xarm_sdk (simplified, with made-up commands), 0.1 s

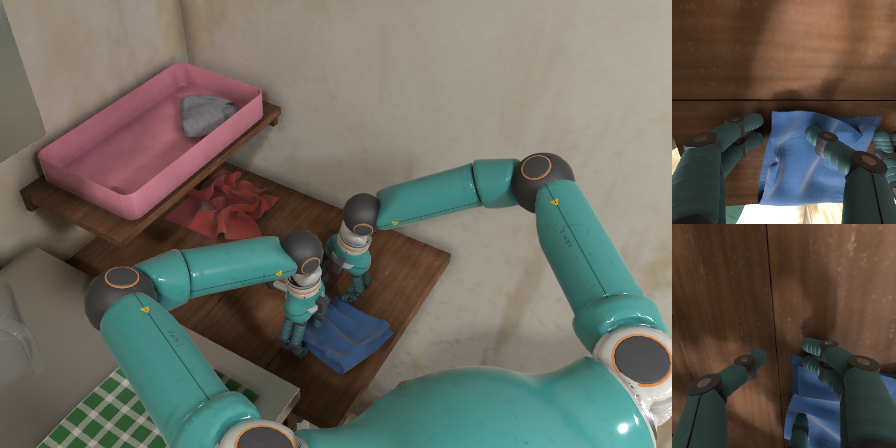R 568 -11 848, 22 12 -97, -72 -65 -25, 39, tips 0 -28 146, 12 27 147, -12 28 147. L 470 75 840, 5 -5 -100, 65 -76 7, 46, tips 0 32 145, 12 -31 146, -12 -31 146. Base. Camera -285 261 1848, 70 -22 -68, -29 -96 2
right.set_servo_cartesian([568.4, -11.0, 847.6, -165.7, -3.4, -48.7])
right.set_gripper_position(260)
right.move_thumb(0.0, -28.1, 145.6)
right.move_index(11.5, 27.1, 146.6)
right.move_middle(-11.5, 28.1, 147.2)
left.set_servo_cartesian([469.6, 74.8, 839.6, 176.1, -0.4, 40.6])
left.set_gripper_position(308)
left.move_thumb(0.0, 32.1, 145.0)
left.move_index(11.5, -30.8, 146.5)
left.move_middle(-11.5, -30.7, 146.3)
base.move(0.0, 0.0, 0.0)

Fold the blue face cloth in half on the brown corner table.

right.set_servo_cartesian([562.8, -10.9, 862.3, -169.3, -2.7, -48.5])
right.set_gripper_position(129)
right.move_thumb(0.0, -20.7, 145.6)
right.move_index(11.5, 19.7, 146.7)
right.move_middle(-11.5, 19.5, 146.6)
left.set_servo_cartesian([469.7, 74.5, 839.6, 176.1, -0.4, 40.6])
left.set_gripper_position(311)
left.move_thumb(0.0, 31.7, 145.2)
left.move_index(11.5, -31.0, 146.5)
left.move_middle(-11.5, -31.1, 146.3)
base.move(0.2, 0.0, 0.0)
